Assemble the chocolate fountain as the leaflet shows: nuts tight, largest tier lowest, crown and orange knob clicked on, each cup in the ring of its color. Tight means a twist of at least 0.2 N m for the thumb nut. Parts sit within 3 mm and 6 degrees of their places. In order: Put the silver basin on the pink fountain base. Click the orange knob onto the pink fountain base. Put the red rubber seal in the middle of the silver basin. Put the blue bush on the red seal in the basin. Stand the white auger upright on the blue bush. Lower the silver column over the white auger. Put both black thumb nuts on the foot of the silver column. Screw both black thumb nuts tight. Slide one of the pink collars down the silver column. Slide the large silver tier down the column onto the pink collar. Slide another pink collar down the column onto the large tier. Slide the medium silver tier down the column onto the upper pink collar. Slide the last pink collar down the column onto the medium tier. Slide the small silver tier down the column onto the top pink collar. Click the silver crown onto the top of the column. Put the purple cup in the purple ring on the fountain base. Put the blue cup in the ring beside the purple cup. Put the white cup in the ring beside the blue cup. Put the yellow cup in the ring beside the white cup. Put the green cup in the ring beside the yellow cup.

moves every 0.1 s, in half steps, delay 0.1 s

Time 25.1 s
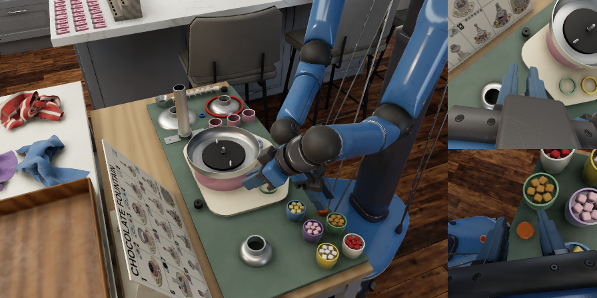C540 R567694419550576459437500422041e568627512 L512655405442574533549500587016e603636436

R500522500500500500460
R500508500500500500460
R500502500499500502460
R499500502
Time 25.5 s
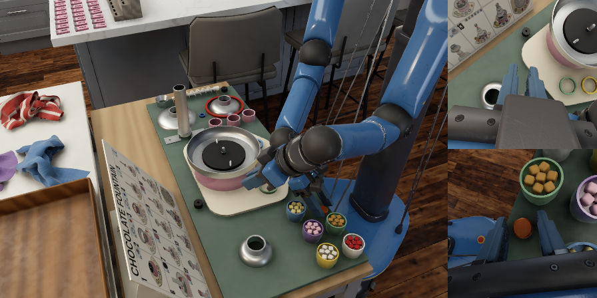C540 R567699419550576459437500422040e568626511 L512655405442574533549500587016e603636436

R501498503500500500467
hold
R500498500
R501490498
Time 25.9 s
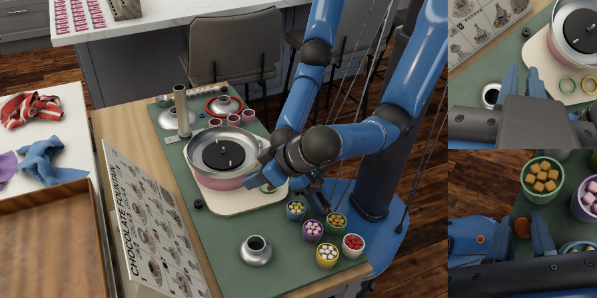C540 R567699419550576459437500422026e568626512 L512655405442574533549500587016e603636436

R499478502
R495464513500504500500
R485456528500508500500
R468466561497516501500
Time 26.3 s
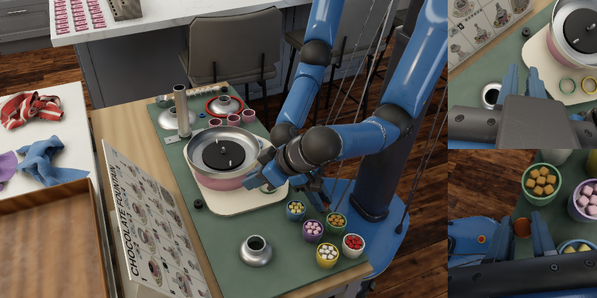C540 R566694420549576458436499423026e569628515 L512655405442574533549500587016e603636436

R453480589495524502500
R444488607495528502500
R439492614495530502500
R438494615497532503500
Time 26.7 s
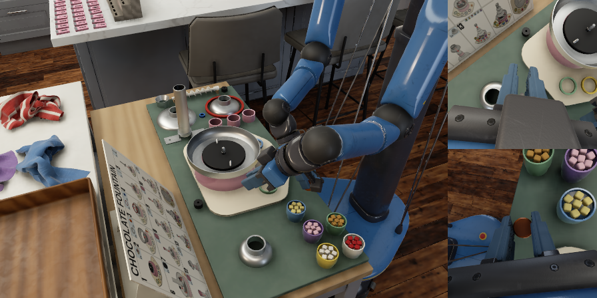C540 R557689437540576449424496435026e575638535 L512655405442574533549500587016e603636436

R438494615497532503500
R438496615496530505500
R438496615496530505500
R436496615498532506500
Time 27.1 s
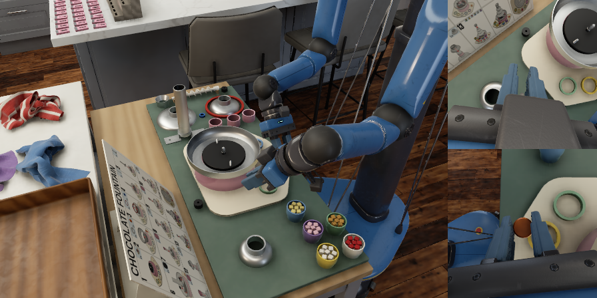C540 R542687466523574437410491457026e588642558 L512655405442574533549500587016e603636436

R436494615498532506500
R437496613498532506500
R433498607499532504500
R417502586502530501500
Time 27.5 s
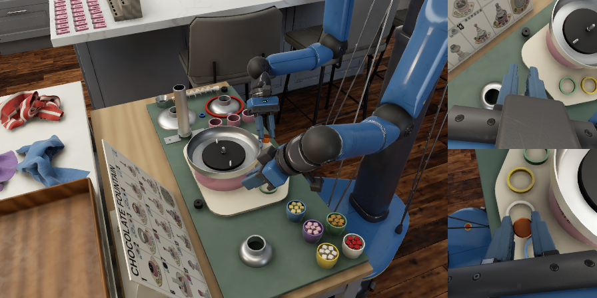C540 R528685491505573432403488480026e599641562 L512655406442574533549500587016e603636436

R400508560503528497500
R382514534505526493500
R372518515504526489500
R370520508505524487500
